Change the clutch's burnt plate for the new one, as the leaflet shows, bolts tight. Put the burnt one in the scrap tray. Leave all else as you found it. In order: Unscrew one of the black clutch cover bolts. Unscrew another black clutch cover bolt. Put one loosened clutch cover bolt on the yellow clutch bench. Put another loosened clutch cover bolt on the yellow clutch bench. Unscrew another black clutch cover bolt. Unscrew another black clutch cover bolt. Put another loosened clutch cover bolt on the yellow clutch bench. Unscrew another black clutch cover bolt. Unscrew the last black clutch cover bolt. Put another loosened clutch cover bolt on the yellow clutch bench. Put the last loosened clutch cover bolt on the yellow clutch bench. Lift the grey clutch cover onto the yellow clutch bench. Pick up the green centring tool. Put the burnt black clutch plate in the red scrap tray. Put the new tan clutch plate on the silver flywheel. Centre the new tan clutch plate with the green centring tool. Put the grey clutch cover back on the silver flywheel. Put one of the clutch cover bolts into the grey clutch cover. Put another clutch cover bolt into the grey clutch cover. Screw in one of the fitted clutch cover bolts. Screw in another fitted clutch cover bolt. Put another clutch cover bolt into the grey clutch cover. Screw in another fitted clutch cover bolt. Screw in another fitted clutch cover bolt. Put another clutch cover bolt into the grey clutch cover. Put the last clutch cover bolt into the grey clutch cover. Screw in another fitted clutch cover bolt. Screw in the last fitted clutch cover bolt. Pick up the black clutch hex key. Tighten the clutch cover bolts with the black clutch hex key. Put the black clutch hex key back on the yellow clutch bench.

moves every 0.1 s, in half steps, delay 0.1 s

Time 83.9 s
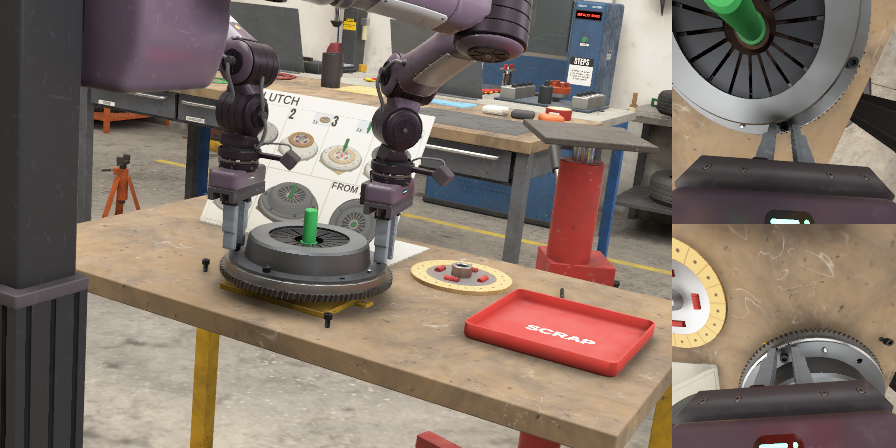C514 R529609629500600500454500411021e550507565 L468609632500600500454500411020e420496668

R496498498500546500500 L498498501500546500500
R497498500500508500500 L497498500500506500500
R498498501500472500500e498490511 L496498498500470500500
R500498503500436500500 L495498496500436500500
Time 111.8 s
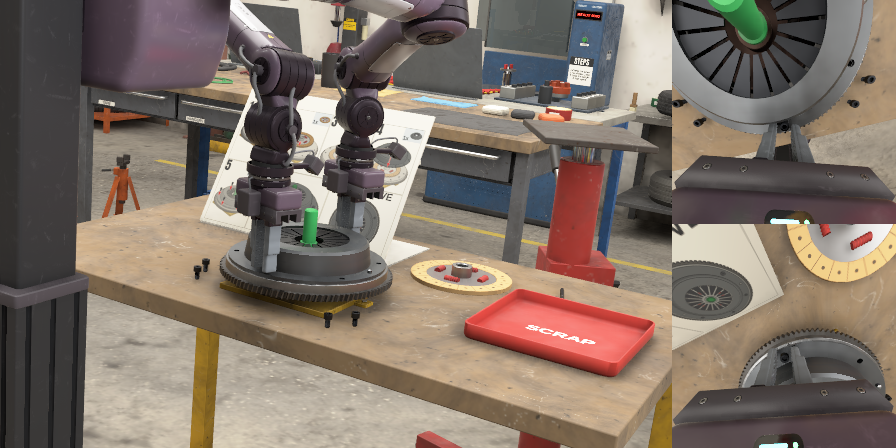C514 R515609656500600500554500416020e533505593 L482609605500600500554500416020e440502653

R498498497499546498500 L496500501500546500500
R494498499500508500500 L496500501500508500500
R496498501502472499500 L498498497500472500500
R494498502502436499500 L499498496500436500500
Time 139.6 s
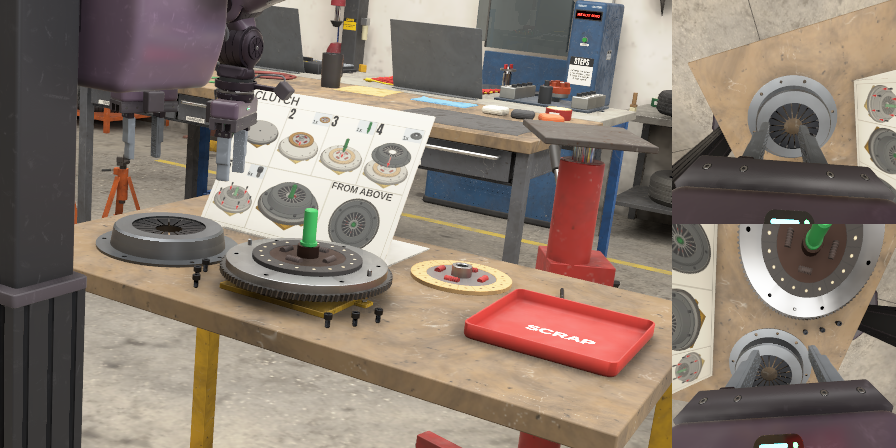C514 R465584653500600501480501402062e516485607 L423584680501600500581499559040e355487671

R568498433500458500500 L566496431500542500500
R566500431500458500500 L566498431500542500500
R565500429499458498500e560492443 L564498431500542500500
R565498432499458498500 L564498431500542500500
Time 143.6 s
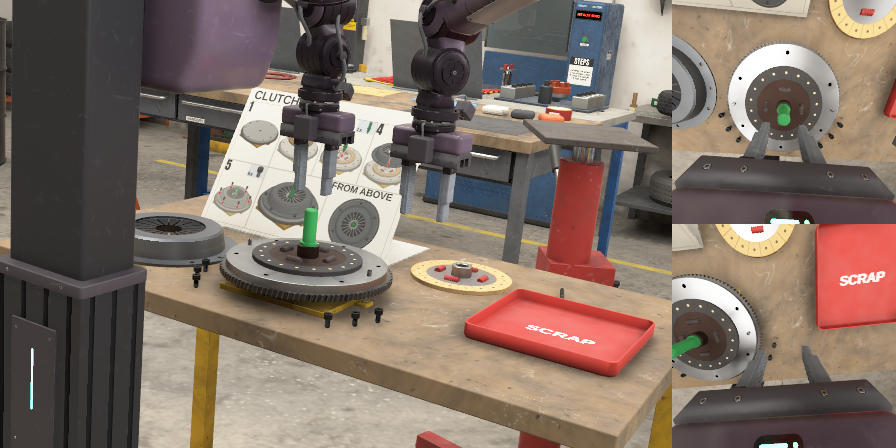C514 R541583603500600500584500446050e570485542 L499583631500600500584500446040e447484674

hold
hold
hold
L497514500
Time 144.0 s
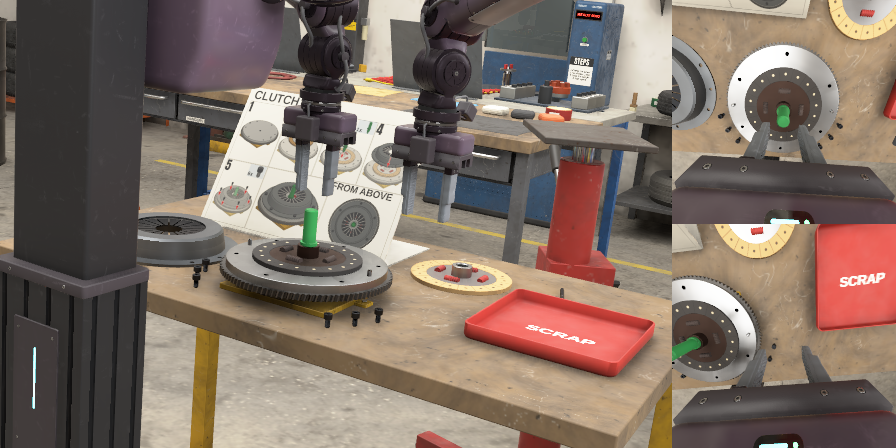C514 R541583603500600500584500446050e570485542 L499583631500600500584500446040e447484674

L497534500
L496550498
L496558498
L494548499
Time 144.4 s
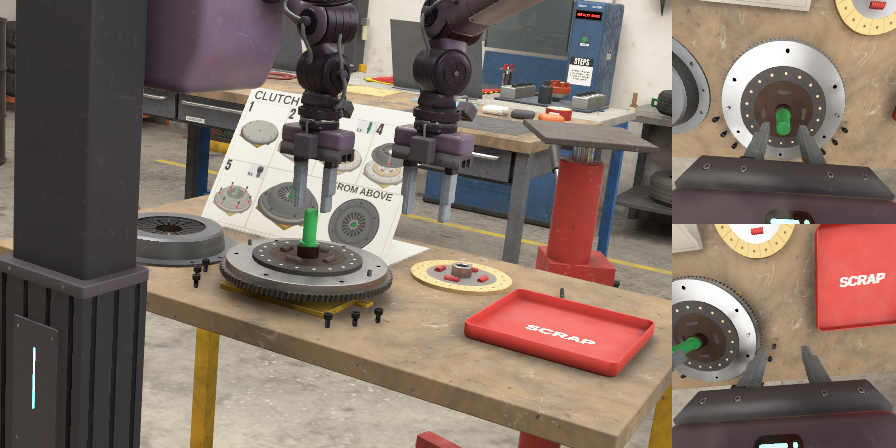C514 R541583604500600500584500446050e570485543 L499593631500600500584500446040e449490674

L494530499
L496512498
hold
hold
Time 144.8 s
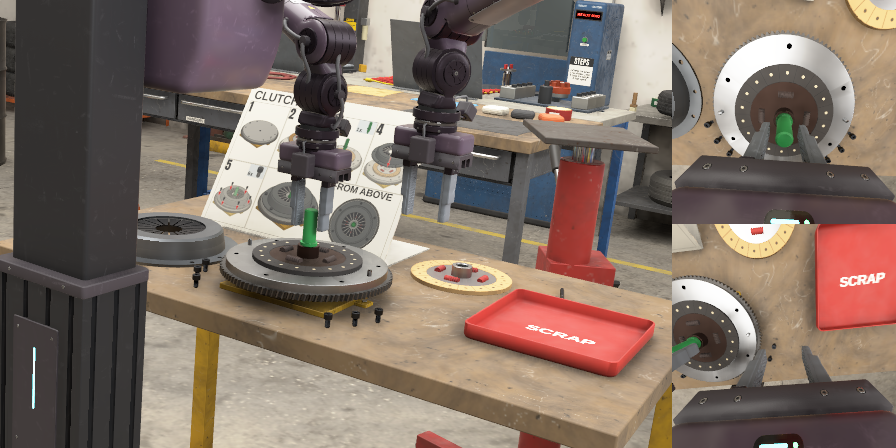C514 R541583604500600500584500446050e570485543 L498598630500600500584500446040e449493673

L497500500500500500460
hold
hold
L497498500
hold
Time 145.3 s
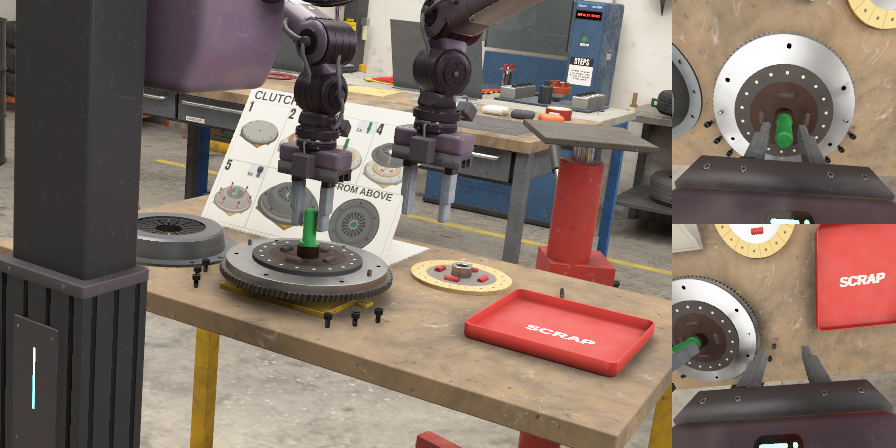C514 R541583604500600500584500446050e570485543 L498598630500600500584500446031e449493673

hold
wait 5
L496498501
hold
hold
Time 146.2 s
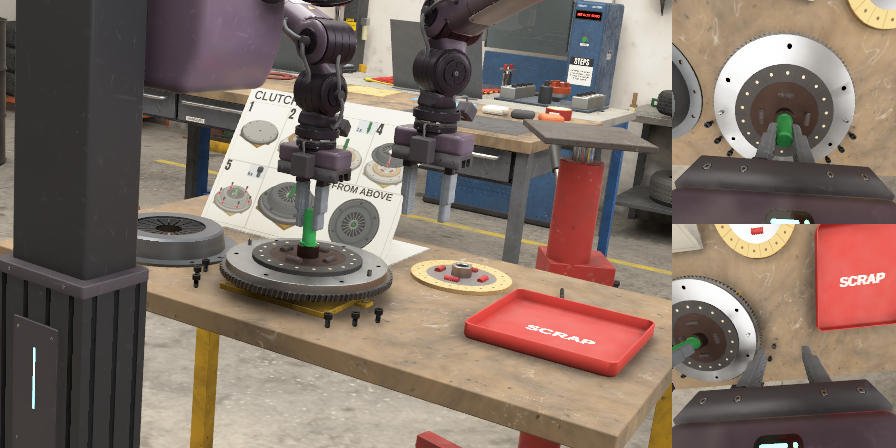C514 R541583604500600500584500446050e570485543 L498598630500600500584500446021e449493673

L497482500
L497464500
L497448500
L492438503
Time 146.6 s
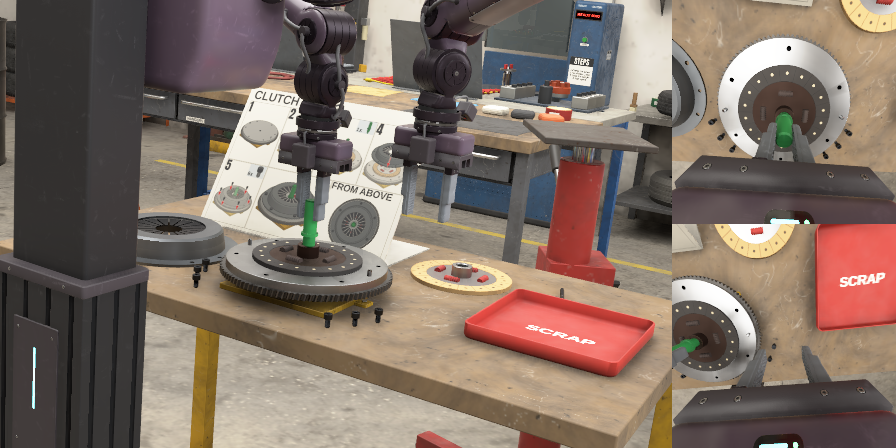C514 R541583604500600500584500446050e570485543 L498592630500600500584500446021e449491674

L468438518
R496498501 L440446533e442460532
R480500510 L419470548e422466539
R461502521 L405490556e406486543
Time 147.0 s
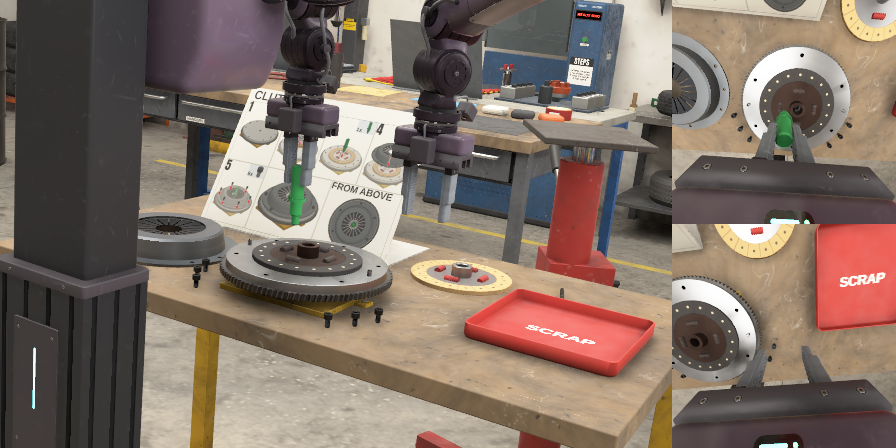C514 R540583604500600500584500446050e570485545 L487580638501600500584500446021e435481681

R438506537 L400498560e396492538
R416508551 L400500560
R404510554 L405500556
R399510558e469500638 L414500552
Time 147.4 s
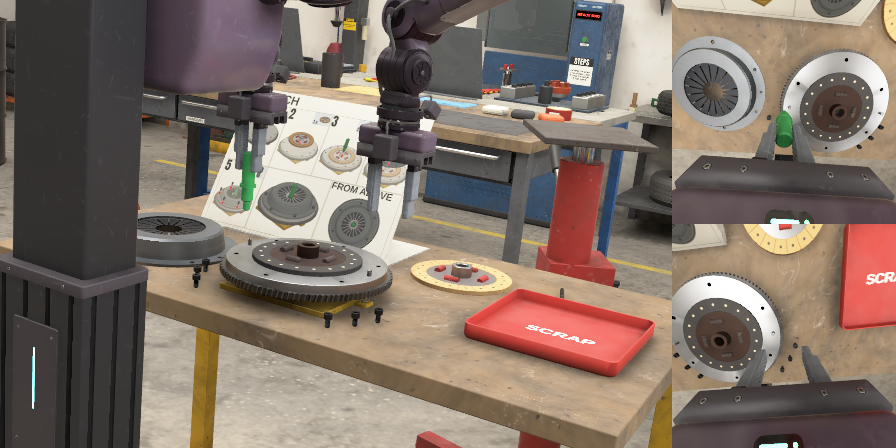C514 R523585615500600500584500446050e569484568 L466580651501600500584499446021e410479689

R399512558e455504636 L435500537
R402516556 L458500523
R418534547 L480500510
R441550535 L496498501
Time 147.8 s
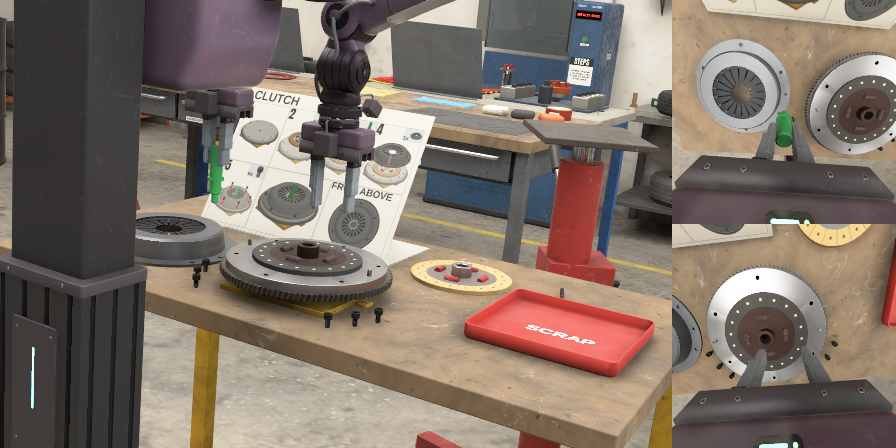C514 R504589627500600500584500446050e561485590 L456580658501600500584499446021e398479689

R470546517 L500498497
R492532503
R500516497
hold
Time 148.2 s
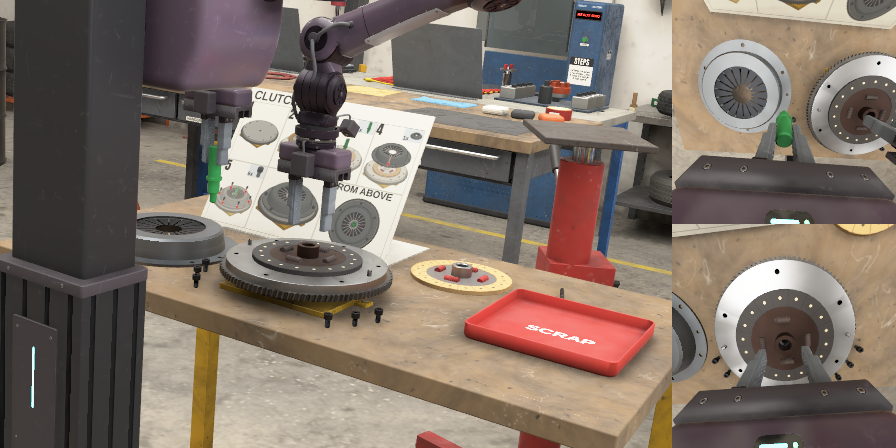C514 R498598631500600500584500446050e555492601 L456580658500600500584500446021e398479689

hold
hold
hold
hold
L502498496
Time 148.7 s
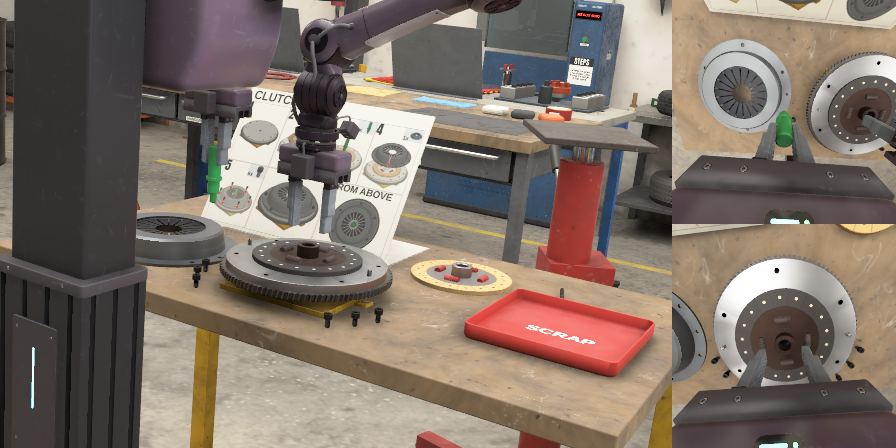C514 R498598631500600500584500446050e555493600 L456580658500600500584500446021e398479689

R502500499
hold
hold
hold
R500508497
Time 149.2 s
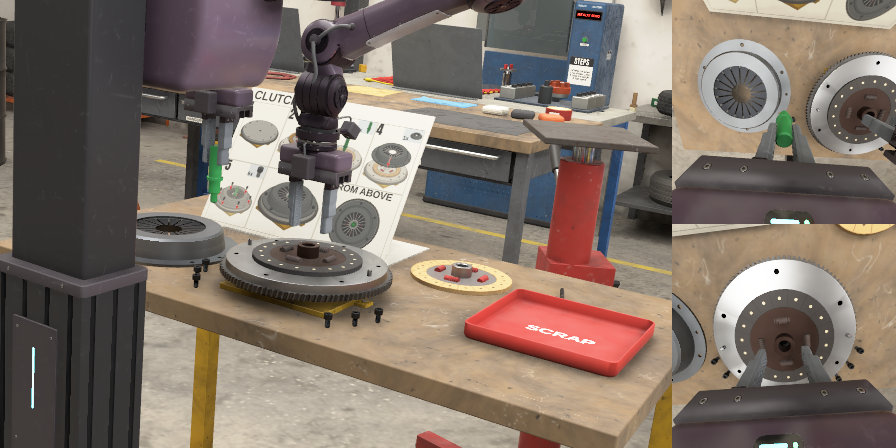C514 R499598631500600500584500446050e555493600 L456580658500600500584500446021e398479689

R500518497
R500530497
R499540498
R498536497
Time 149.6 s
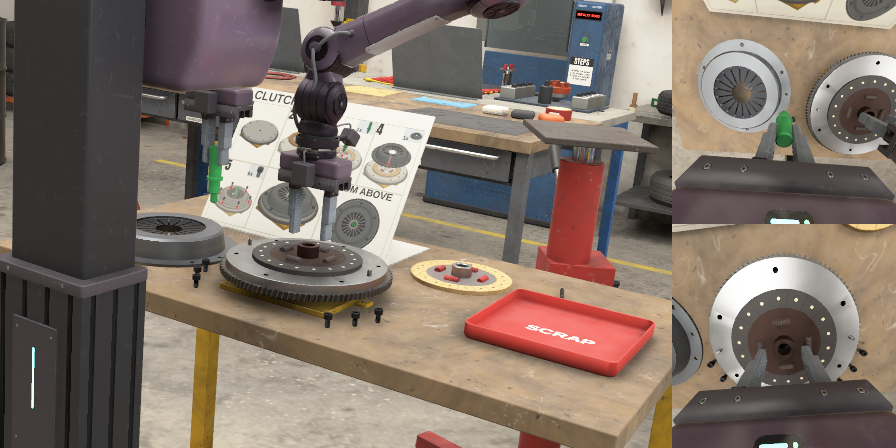C514 R499602631500600500584500446050e555495601 L456580658500600500584500446021e398479689

R499522498
R500510497
R500502497
hold
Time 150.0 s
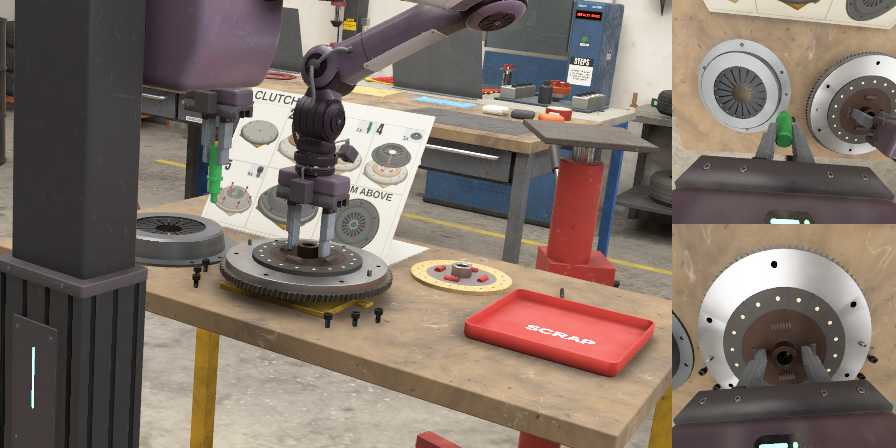C514 R499608631500600500584500446050e554499601 L456580658500600500584500446021e398479689

R499498498500500500460
R499498498500500500460
R499500498500500500460
R500500497500500500460
R500500497500500500490
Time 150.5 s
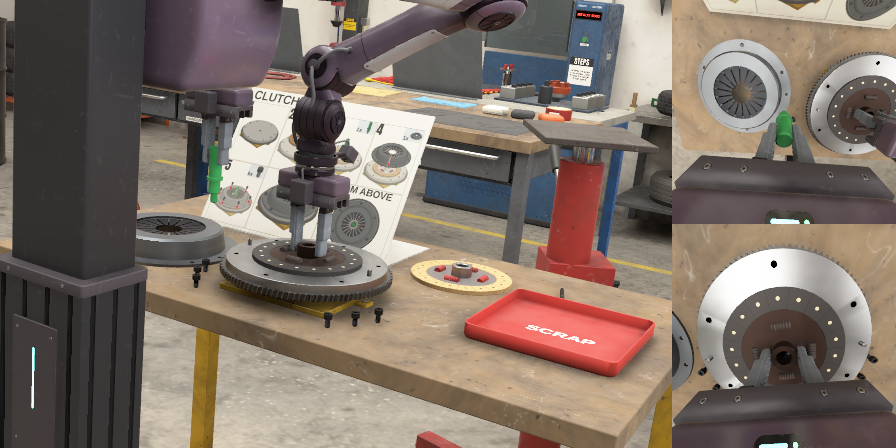C514 R499608631500600500584500446036e554499602 L456580658500600500584500446021e398479689

R500500497500500500490
R500500497500500500490
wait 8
R499484498e500486503
R505468496e503474498
R526452491
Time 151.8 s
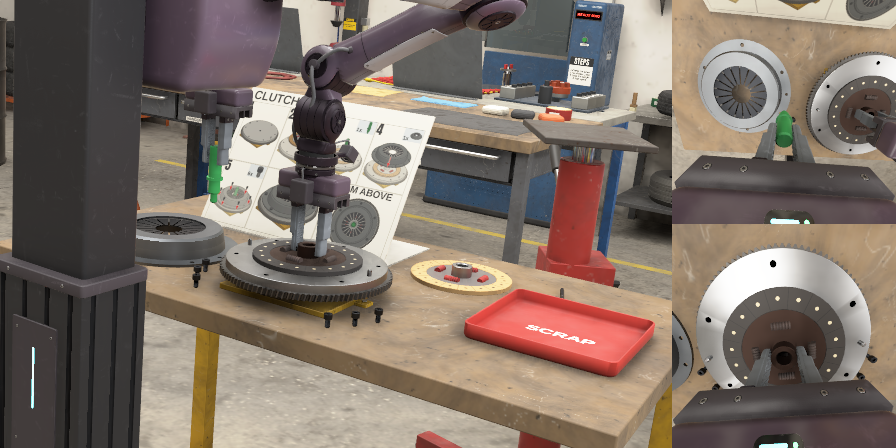C514 R499607630500600500584500446036e554497601 L456580658500600500584500446021e398479689

R552446480
R582462470
R606484463
R614496460e549500391
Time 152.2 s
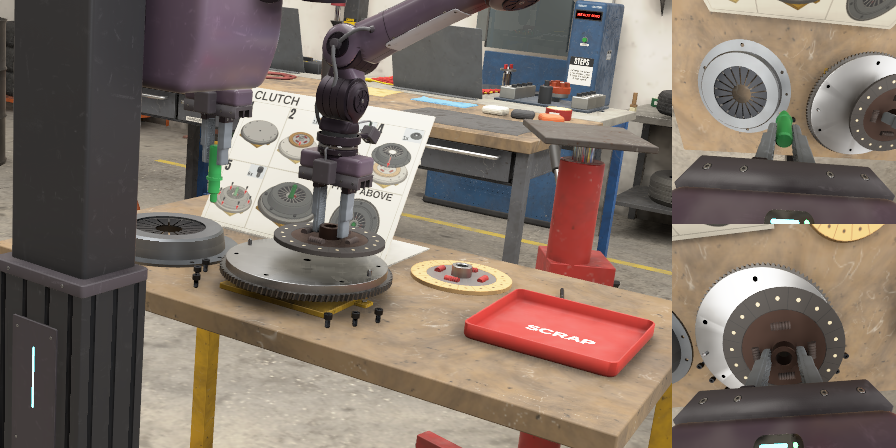C514 R513599626500600500584500446036e565490584 L456580658500600500584500446021e398479689

R612496461e538506392
R612496461e528514389 L499500498
R611494462
R611494459
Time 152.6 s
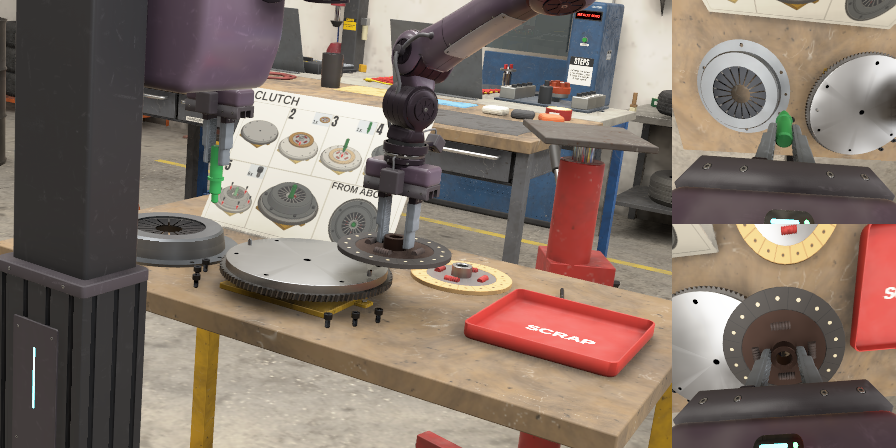C514 R539599617500600500584500446036e571492559 L457580658500600500584500446021e398479689

R614494463
R611496462e498508432
R611494462
R611494462
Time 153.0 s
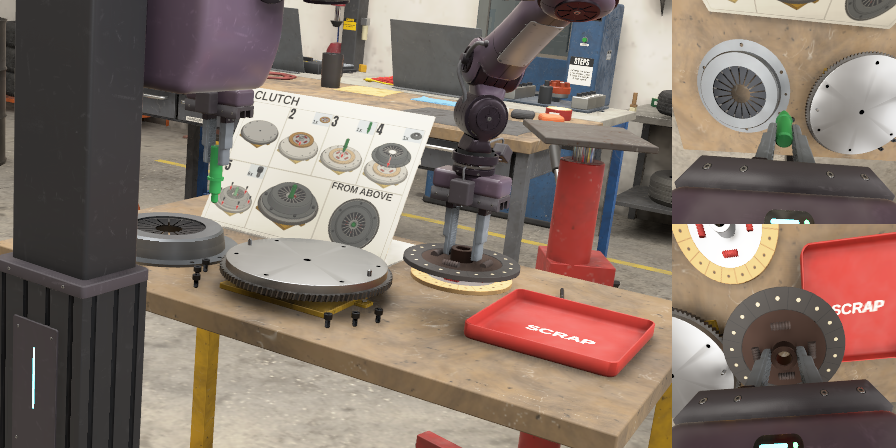C514 R564599608499600500584501446036e570493542 L457580657500600500584500446021e398479689

R612494464
R611498462
R603508465
R573542475
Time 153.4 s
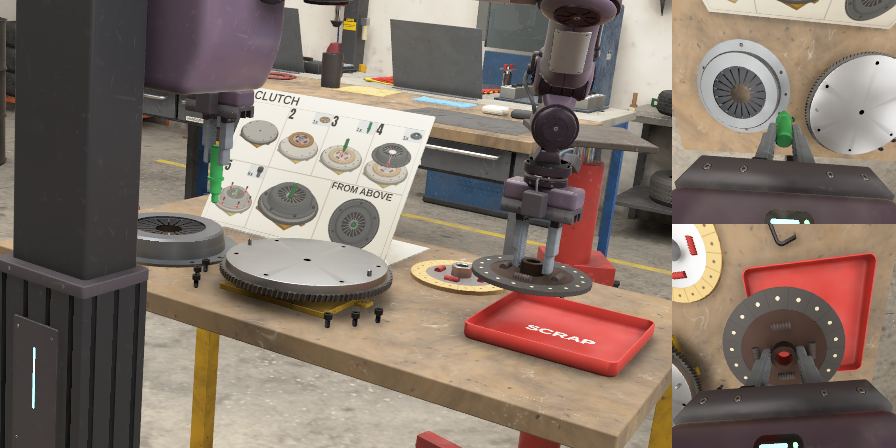C514 R586599600499600500584501446036e569493538 L457580658500600500584500446021e398479689

R539574486e508518546
R514576492
R500556500
R493534500
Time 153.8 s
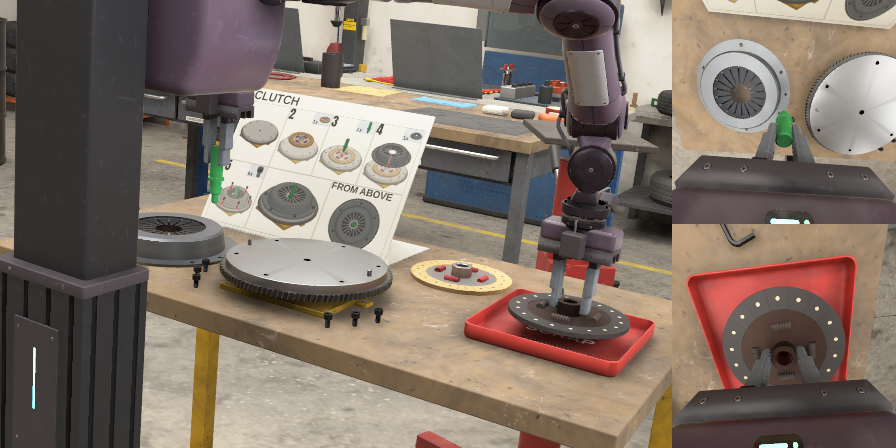C514 R598614596500600500584500446036e570497544 L457580658500600500584500446021e397480689

R494516499
R494504499
hold
hold
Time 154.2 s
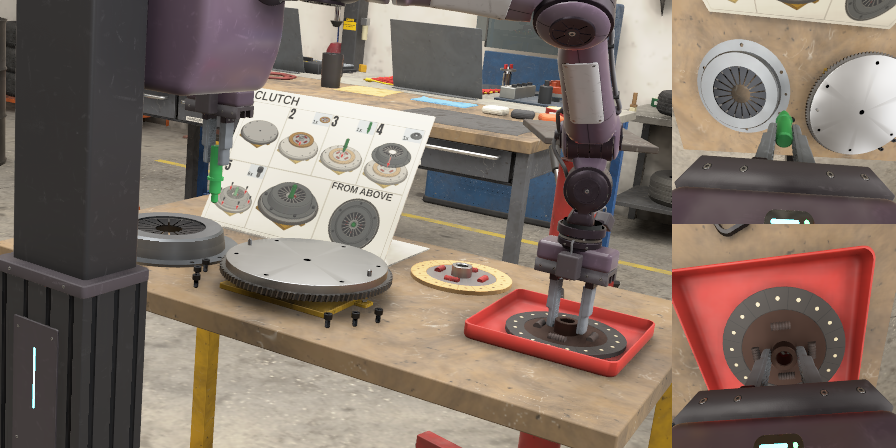C514 R598620596500600500584500446036e570500547 L457580657500600500584500446021e397479689

R497500500500500500516
hold
hold
hold
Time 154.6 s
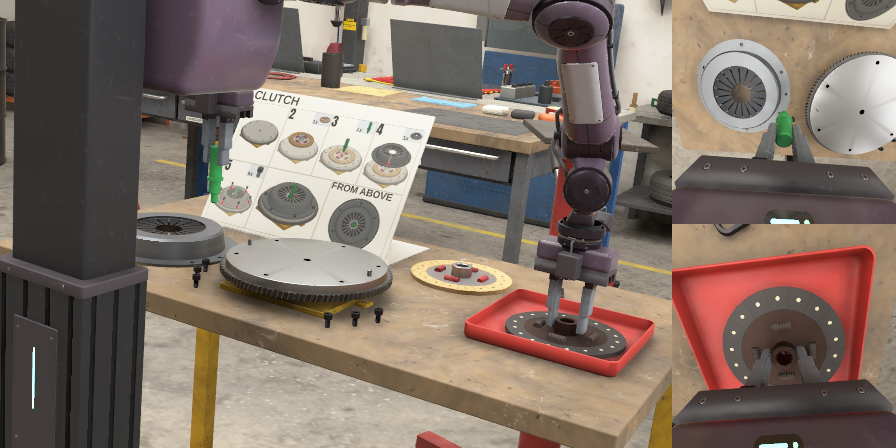C514 R598620596500600500584500446036e570500547 L456580657500600500584500446021e398479689

hold
R496500498
R496496498
R496482498
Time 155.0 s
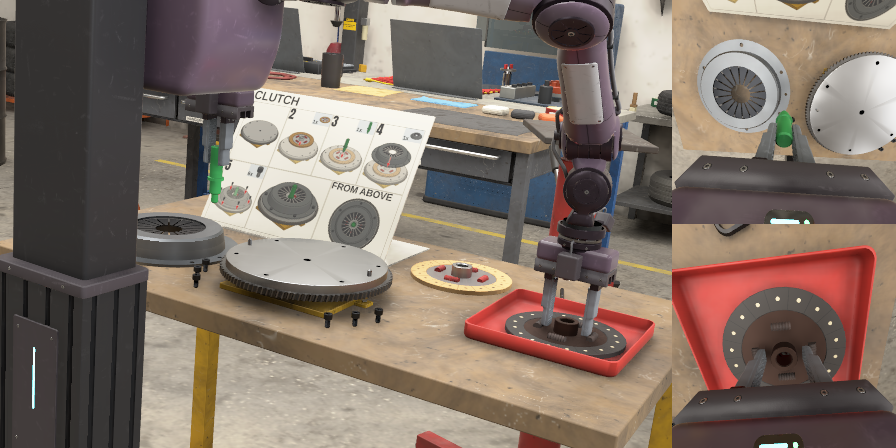C514 R598620596500600500584500446052e570500547 L457580658500600500584500446021e398479689

R496464501
R493436510
R486422525
R471444555
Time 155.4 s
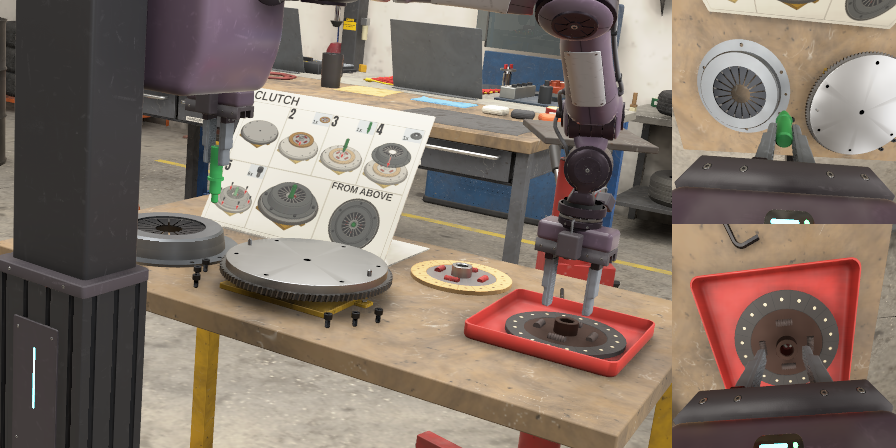C514 R597608599500600500584500446052e570496543 L457580657500600500584500446021e398479689

R456474583
R450492598
R449498601
R448498599
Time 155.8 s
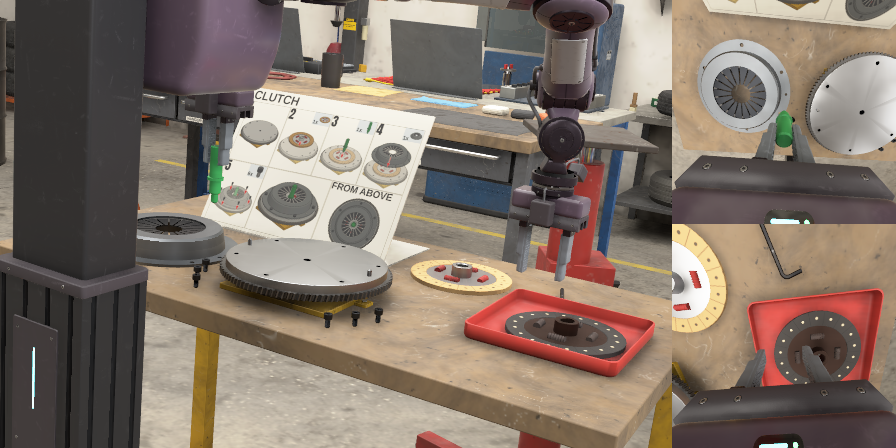C514 R587605619500600500584500446052e571496558 L457580658500600500584500446021e398479689

R448496596
R450496598
R450498598
R450498598
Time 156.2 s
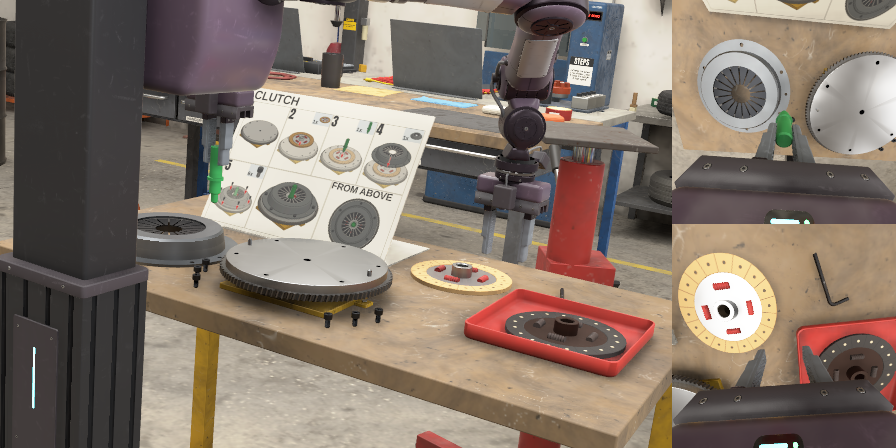C514 R578605639500600500584500446052e569498573 L457580657500600500584500446021e398479689

R451500597
R456510586
R463518568
R478524538
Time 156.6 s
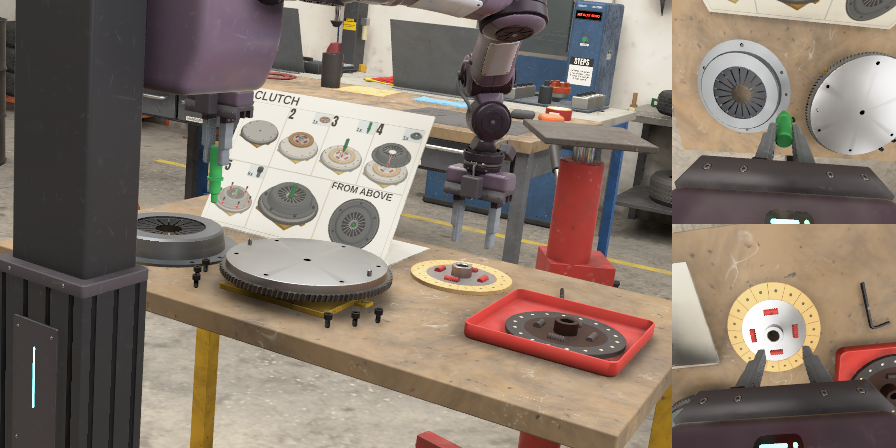C514 R568607660500600500584500446052e560502592 L456580658500600500584500446021e398479689

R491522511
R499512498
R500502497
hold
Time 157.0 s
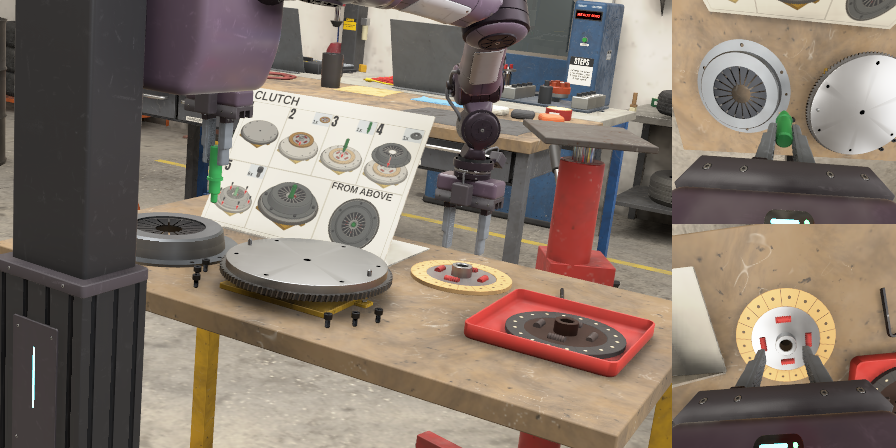C514 R567611663500600500584500446052e556505598 L456580658500600500584500446021e398479689

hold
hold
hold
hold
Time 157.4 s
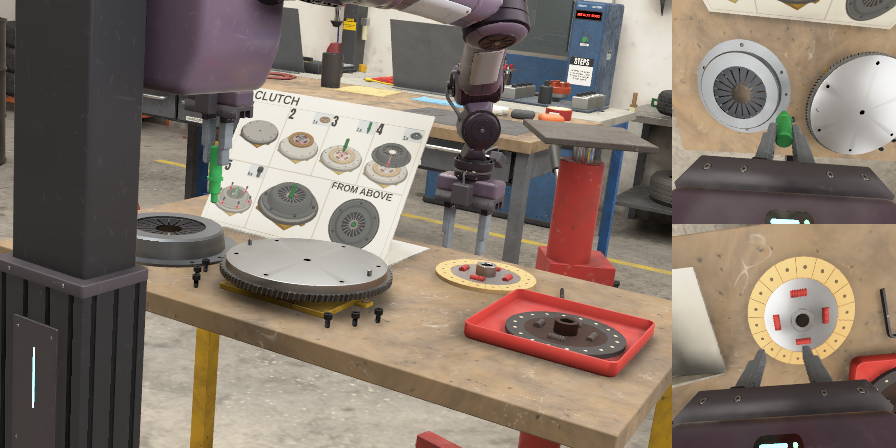C514 R567611663500600500584500446052e556505598 L456580658500600500584500446021e398479689

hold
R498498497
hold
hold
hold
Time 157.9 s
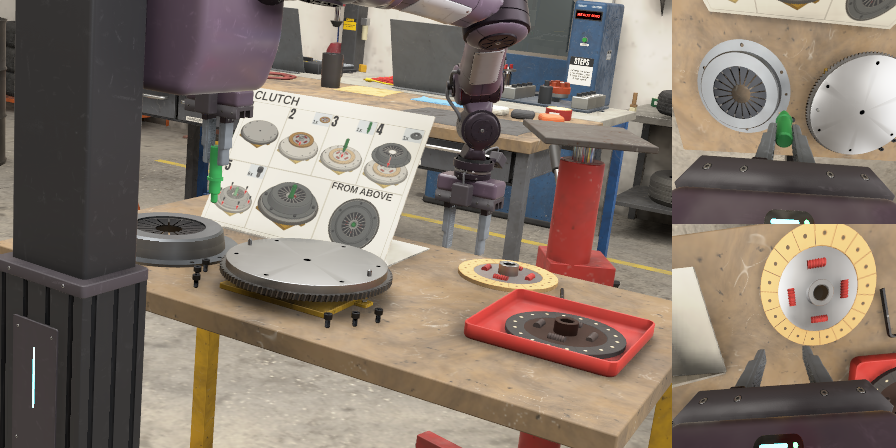C514 R567611663500600500584500446052e556505598 L456580658500600500584500446021e398479689

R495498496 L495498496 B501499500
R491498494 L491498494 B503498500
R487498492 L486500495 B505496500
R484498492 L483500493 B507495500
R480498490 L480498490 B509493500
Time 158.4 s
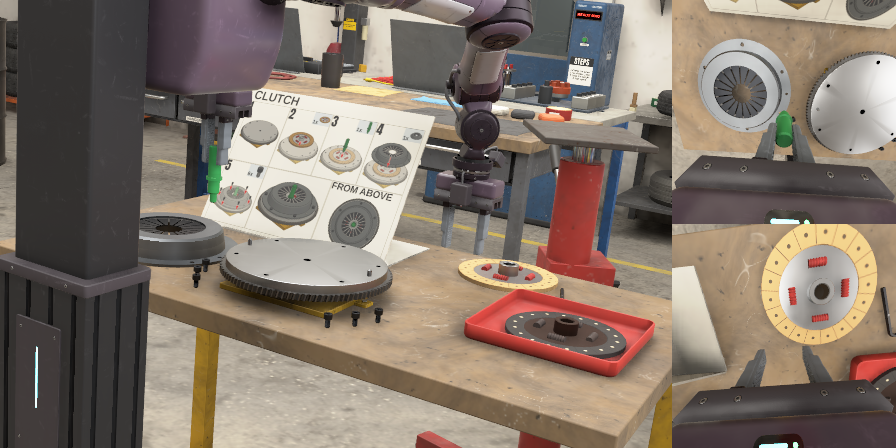C514 R566611663500600500584500446052e558505598 L456580658500600500584500446021e398480690

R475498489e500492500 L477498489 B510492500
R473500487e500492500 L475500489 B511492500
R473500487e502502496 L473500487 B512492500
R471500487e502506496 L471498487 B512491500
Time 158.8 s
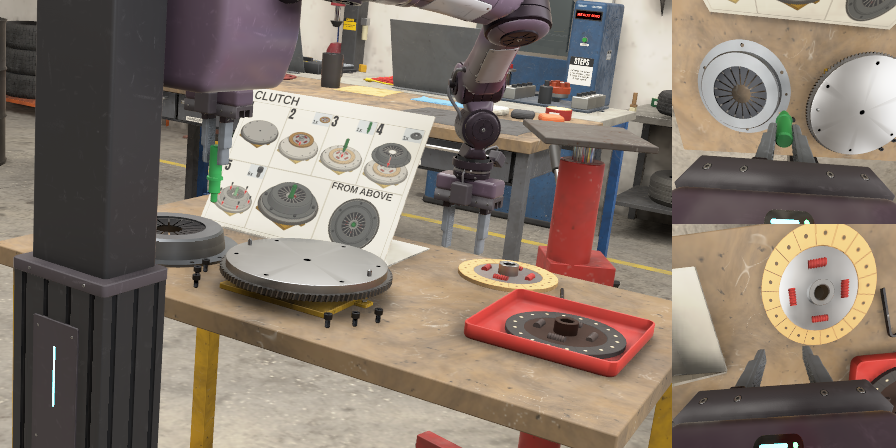C514 R566611663500600500584500446052e564503598 L456580658500600500584500446021e399479691

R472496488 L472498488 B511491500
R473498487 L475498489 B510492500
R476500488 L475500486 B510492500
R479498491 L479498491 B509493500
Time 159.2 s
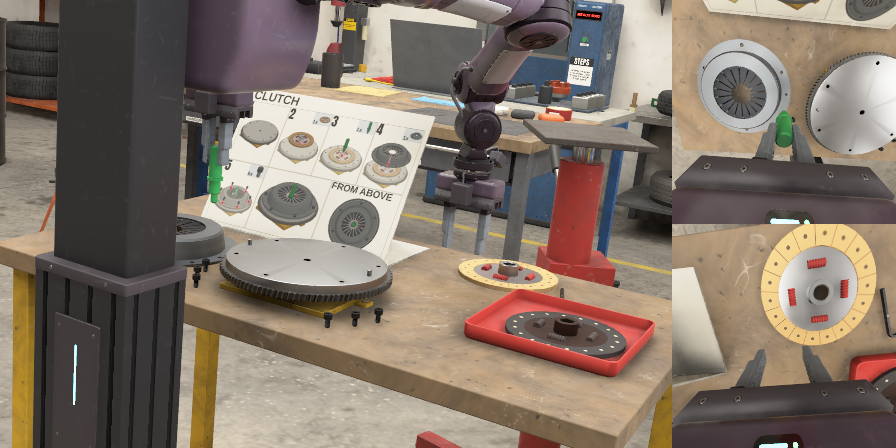C514 R566611663500600500584500446052e571504599 L456580658500600500584500446021e399480693

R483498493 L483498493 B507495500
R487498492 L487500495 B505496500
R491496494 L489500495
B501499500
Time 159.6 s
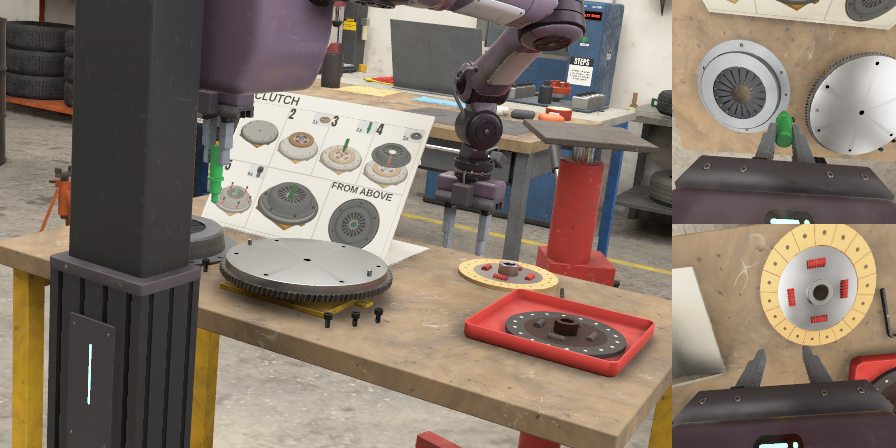C514 R567611663500600500584500446052e576504599 L457580658500600500584500446021e400481693

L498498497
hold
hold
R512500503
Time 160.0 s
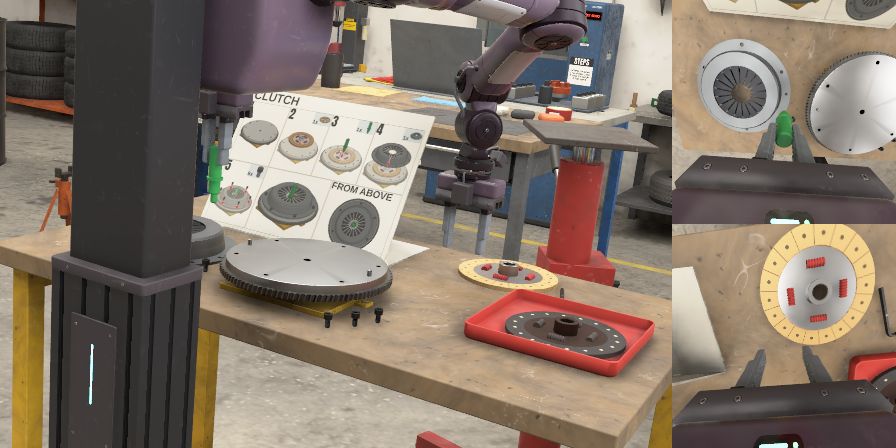C514 R567611663500600500584500446052e576504599 L456580658500600500584500446021e400481693

R529498509
R549498517
R565498522
R570500526
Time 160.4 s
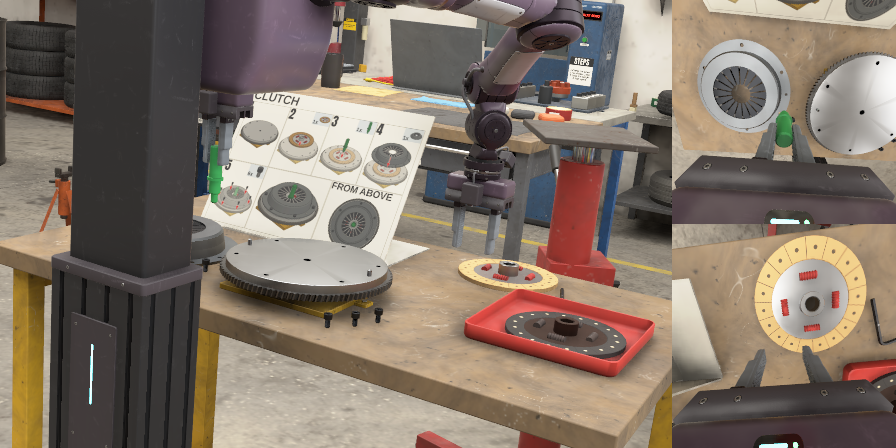C514 R573611665500600500584500446052e575504601 L456580658500600500584500446021e400481693

R568500525
R553500519
R534498510
R517498503
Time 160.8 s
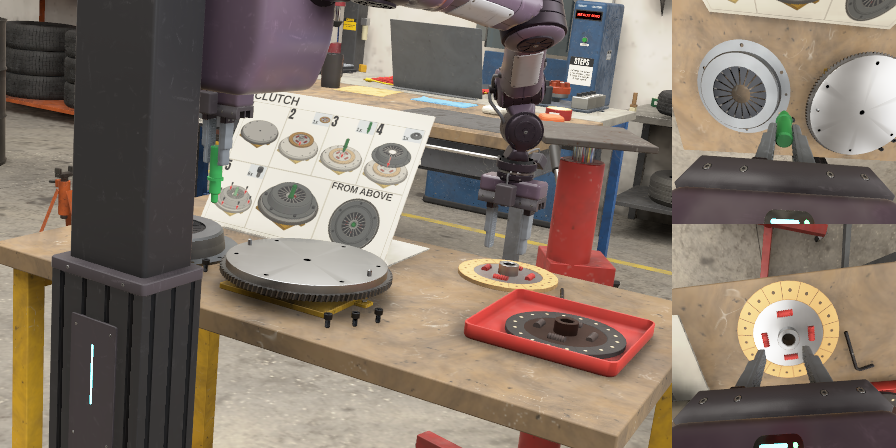C514 R588611671500600500584500446052e570506607 L457580658500600500584500446021e400481693

hold
hold
hold
hold
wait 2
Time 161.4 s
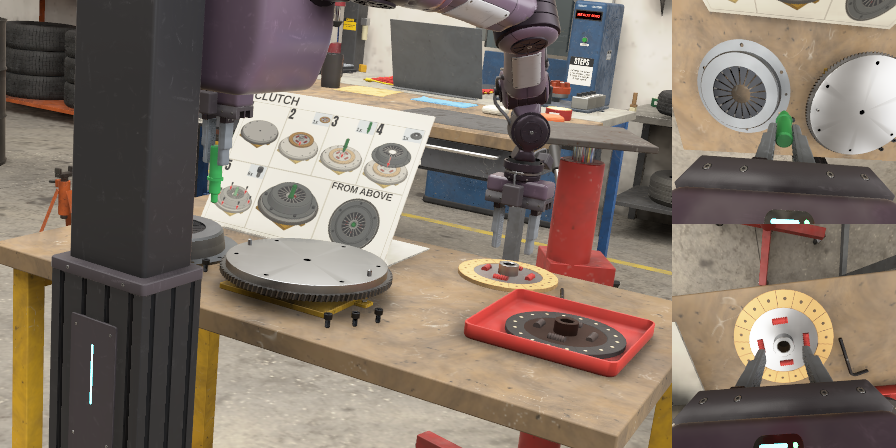C514 R590611672500600500584500446052e569506608 L456580658500600500584500446021e400481693

R496498495
hold
hold
hold
R499508496
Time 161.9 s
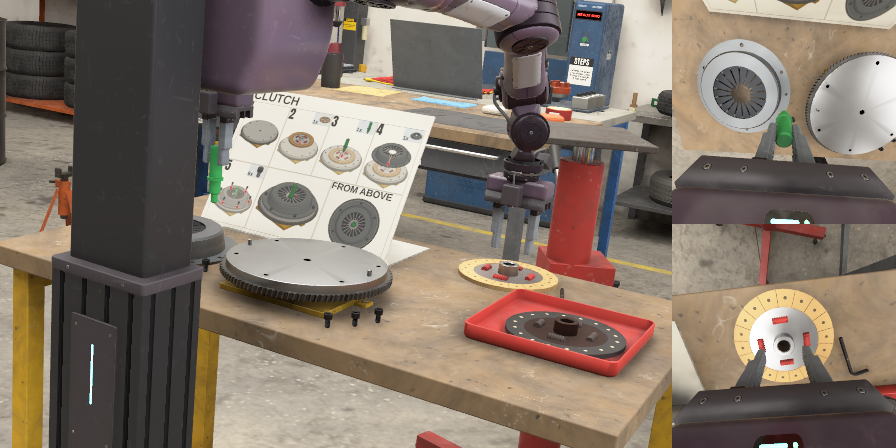C514 R590611671500600500584500446052e569506608 L456580658500600500584500446021e400481693

R498518497
R498530497
R500538497
R498534497
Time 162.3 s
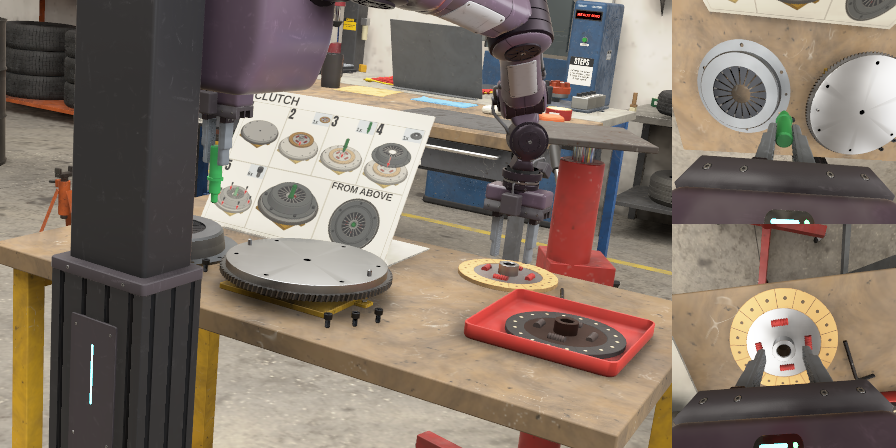C514 R590618672500600500584500446052e565511611 L456580658500600500584500446021e400481693

R498522497
hold
hold
R498500494
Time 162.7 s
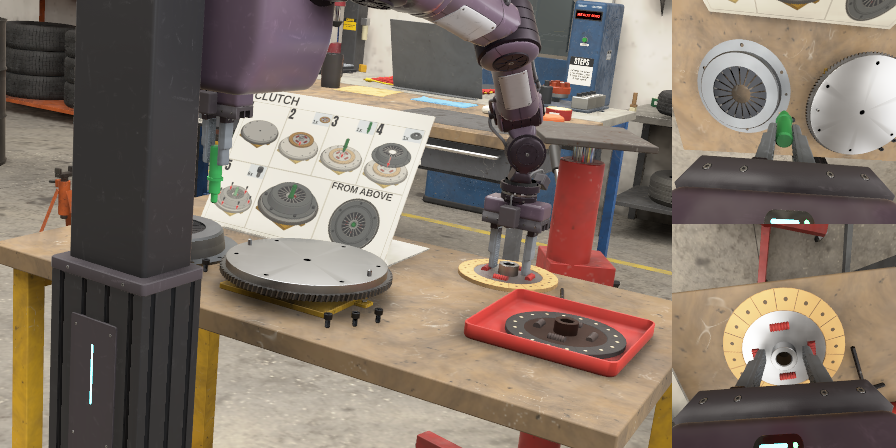C514 R590621672500600500584500446052e563513612 L456580658500600500584500446021e400481693

R498500494500500500460
R498500494500500500490
R498498494500500500460
R498498494500500500490
R499498496500500500490
R498498497500500500460
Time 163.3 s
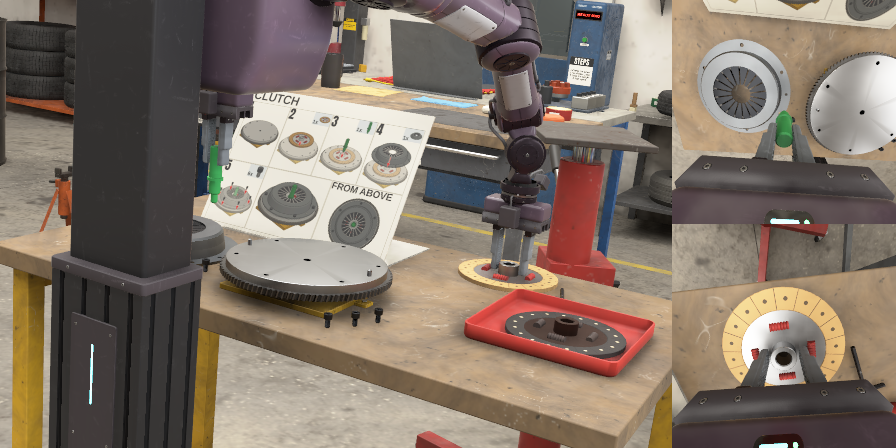C514 R590621672500600500584500446042e563514612 L456580658500600500584500446021e400481693

R496498495500500500462
hold
hold
hold
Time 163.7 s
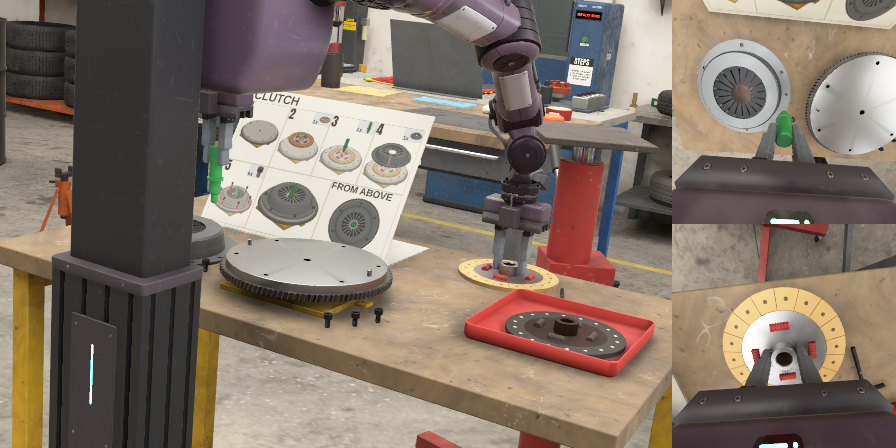C514 R590621672500600500584500446036e563514612 L456580658500600500584500446021e400481693

R498482497
R496464495
R500432497
R494404492
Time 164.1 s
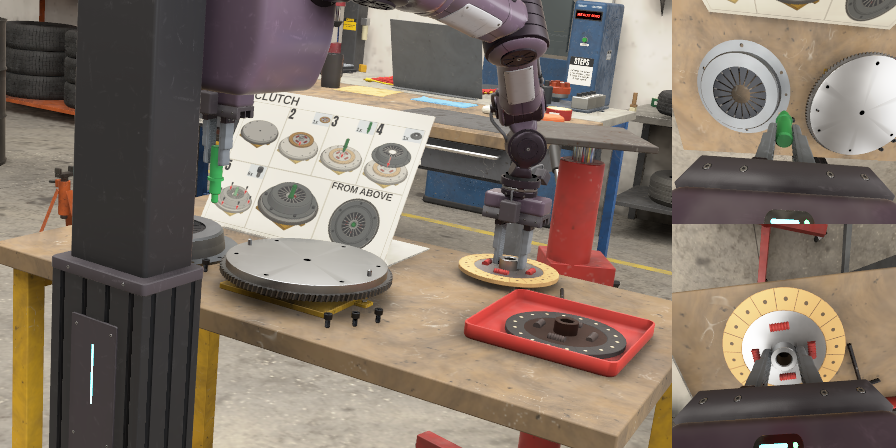C514 R590617671500600499584500446036e565511610 L457580658500600500584500446021e400481693

R473402473
R448418449
R431452429
R420480420
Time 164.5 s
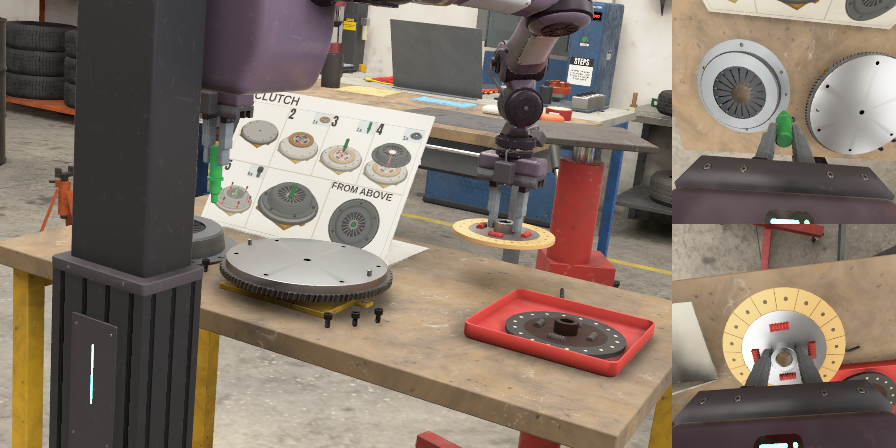C514 R582599664501600500584499446036e577499598 L456580658500600500584500446021e400481693

R414496414
R413496417
R413496417
R413496417
